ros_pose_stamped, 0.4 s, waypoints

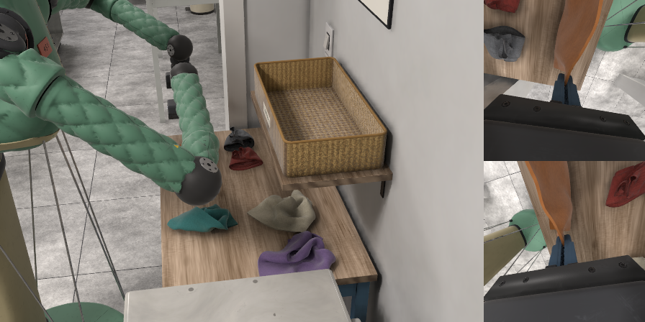R 500 161 952, -3 10 -99, 100 1 -3, 3. L 498 374 950, -2 -11 -99, -100 -1 2, 3. Base. Camera 495 -1550 1871, 9 85 -52, 99 -12 -3
right_pose: {position: {x: 0.4995, y: 0.1613, z: 0.9517}, orientation: {x: -0.702, y: -0.711, z: -0.024, w: 0.047}}
right_gripper: {position: 0.0028}
left_pose: {position: {x: 0.4983, y: 0.3744, z: 0.9503}, orientation: {x: 0.710, y: -0.702, z: 0.032, w: 0.047}}
left_gripper: {position: 0.0030}
base: {forward: 0.0000, left: 0.0000, turn_left: 0.000}

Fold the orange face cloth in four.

right_pose: {position: {x: 0.5324, y: 0.1619, z: 0.9257}, orientation: {x: -0.702, y: -0.710, z: -0.019, w: 0.058}}
right_gripper: {position: 0.0010}
left_pose: {position: {x: 0.5310, y: 0.3750, z: 0.9241}, orientation: {x: 0.711, y: -0.701, z: 0.022, w: 0.057}}
left_gripper: {position: 0.0029}
